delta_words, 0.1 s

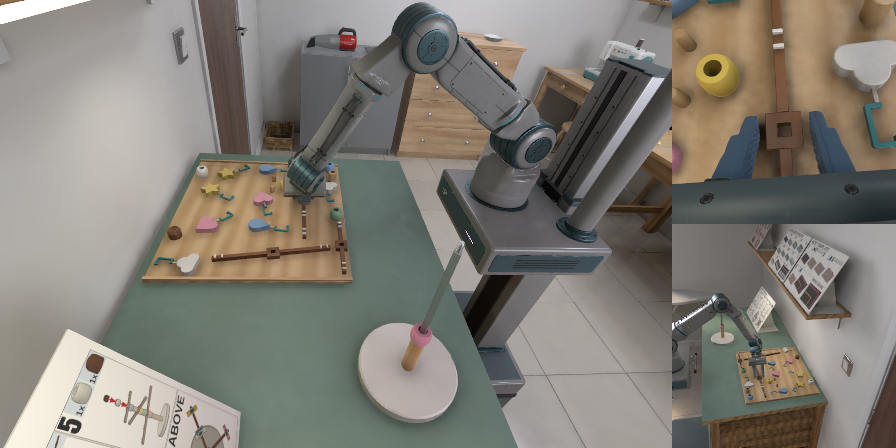R -50 572 809, -6 75 66, 100 0 9, 41. Base. Camera 597, 5 64 77, 100 -8 0

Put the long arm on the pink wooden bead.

R right 0 close 40 B500500500
